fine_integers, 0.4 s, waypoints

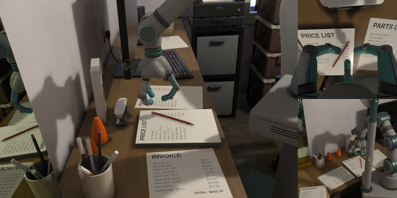R 499 225 74, -1 0 -100, 8 -100 0, 42, tips 0 -31 161, 27 15 161, -26 15 161. Camera -105 968 590, 58 -67 -47, -78 -63 -5
49902,22487,7430,-31381,-1262,131,4214,0,-3110,16116,2682,1545,16065,-2639,1541,16099

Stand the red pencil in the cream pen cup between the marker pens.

49995,22384,6092,-31396,-1232,-23,4225,0,-3105,16119,2693,1545,16058,-2648,1537,16091
